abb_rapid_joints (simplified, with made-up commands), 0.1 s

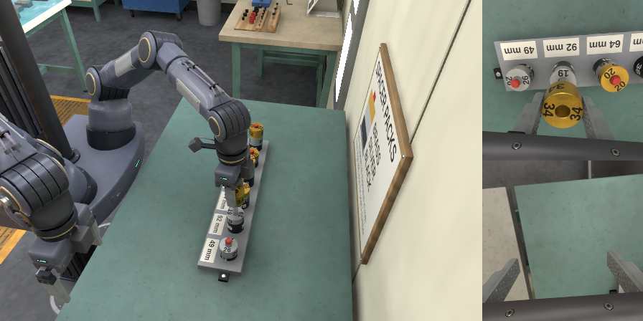R joints 16 -4 -12 103 -19 72 -24, 311 -432 1062, 0 0 -100, 0 100 0, 110. L joints -36 66 6 42 -23 83 35, 548 -144 1001, 5 -1 -100, 16 99 0, 46. Torso joints 511. Base. Camera 670 -739 1666, -13 73 -67, 98 19 1
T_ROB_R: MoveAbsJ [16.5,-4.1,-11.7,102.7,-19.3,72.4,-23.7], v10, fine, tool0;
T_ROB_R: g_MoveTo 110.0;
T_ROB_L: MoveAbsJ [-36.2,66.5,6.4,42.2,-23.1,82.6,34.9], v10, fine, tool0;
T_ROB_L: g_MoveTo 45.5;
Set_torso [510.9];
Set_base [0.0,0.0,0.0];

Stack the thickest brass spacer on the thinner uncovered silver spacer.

T_ROB_L: MoveAbsJ [-35.9,66.7,6.3,43.5,-23.1,81.0,35.1], v60, fine, tool0;
T_ROB_L: g_MoveTo 25.3;
